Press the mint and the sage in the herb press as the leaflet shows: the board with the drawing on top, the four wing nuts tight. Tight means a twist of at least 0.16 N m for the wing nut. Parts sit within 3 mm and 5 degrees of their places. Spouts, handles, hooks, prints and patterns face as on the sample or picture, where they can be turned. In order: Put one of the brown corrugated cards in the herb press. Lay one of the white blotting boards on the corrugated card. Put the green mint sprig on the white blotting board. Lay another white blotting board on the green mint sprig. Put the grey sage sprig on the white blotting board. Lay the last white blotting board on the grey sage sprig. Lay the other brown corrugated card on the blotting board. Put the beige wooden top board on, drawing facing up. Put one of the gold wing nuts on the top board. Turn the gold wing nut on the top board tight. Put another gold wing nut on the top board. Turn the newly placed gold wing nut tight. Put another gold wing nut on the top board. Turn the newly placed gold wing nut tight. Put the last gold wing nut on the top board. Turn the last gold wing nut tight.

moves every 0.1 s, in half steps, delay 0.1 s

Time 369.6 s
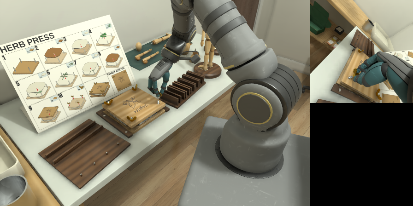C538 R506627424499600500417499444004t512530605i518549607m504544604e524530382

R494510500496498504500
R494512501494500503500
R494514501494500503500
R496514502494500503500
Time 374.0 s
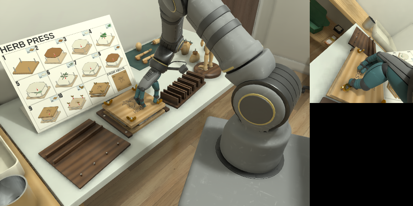C538 R496634422500600500417500444028t519519605i518560606m504560605e519534381

R533466493t493499500
R535482471
R540514475t498496500
R526534478t501497500
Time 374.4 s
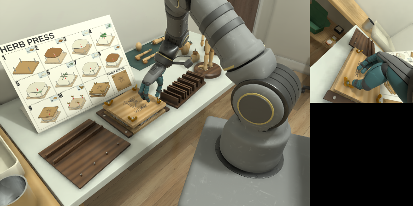C538 R501630422499600500417500444027t510520604i518560606m504560605e521531381

R493530467t502498500
R460514469
R438502497
R449500532t501505500
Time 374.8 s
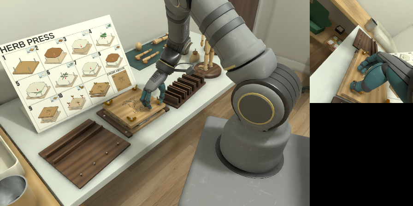C538 R501634417500600500417500444035t513512605i518560606m504560605e521531381

R481498563t498508499
R507486555t493509499e498520522
R521468518t488504500
R529468486t489500500
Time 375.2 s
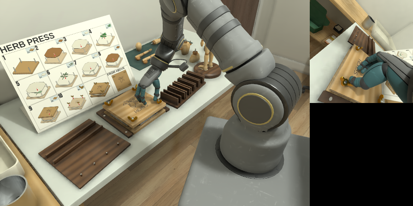C538 R498633424500600500417500444025t519523604i518560606m504560605e520535383

R542492477t491497500
R538520477t498497500
R518534471t502497501
R485526469
